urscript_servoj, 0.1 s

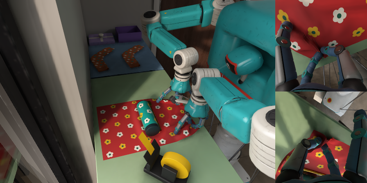R joints 76 36 -83 124 74 -83 29, 302 -85 14, 1 1 -100, 27 96 1, 0, tips 0 -7 124, 84 0 118, 0 5 124, -85 0 117. L joints 82 30 -88 118 -102 77 29, 302 48 10, -1 -1 -100, 23 -97 1, 0, tips 0 8 120, 77 0 121, 0 -5 119, -76 0 122. Torso joints 433. Camera 628 428 528, -21 -76 -62, -96 27 1
servoj([1.3208, 0.6331, -1.4468, 2.1694, 1.2905, -1.4405, 0.5086]) # right
rq_move(255) # right
set_thumb([0.000, -0.007, 0.124]) # right
set_index([0.084, 0.000, 0.118]) # right
set_middle([0.000, 0.005, 0.124]) # right
set_ring([-0.085, 0.000, 0.117]) # right
servoj([1.4394, 0.5193, -1.5375, 2.0655, -1.7879, 1.3412, 0.5105]) # left
rq_move(255) # left
set_thumb([0.000, 0.008, 0.120]) # left
set_index([0.077, 0.000, 0.121]) # left
set_middle([0.000, -0.005, 0.119]) # left
set_ring([-0.076, 0.000, 0.122]) # left
set_torso([0.433])

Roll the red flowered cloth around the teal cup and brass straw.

servoj([1.3144, 0.6319, -1.4535, 2.1651, 1.2847, -1.4368, 0.5061]) # right
set_thumb([0.000, 0.004, 0.118]) # right
set_index([0.080, 0.000, 0.120]) # right
set_middle([0.000, -0.010, 0.115]) # right
set_ring([-0.079, 0.000, 0.120]) # right
servoj([1.4382, 0.5190, -1.5381, 2.0626, -1.7867, 1.3402, 0.5076]) # left
rq_move(254) # left
set_thumb([0.000, 0.004, 0.119]) # left
set_index([0.075, 0.000, 0.122]) # left
set_middle([0.000, -0.001, 0.118]) # left
set_ring([-0.075, 0.000, 0.122]) # left
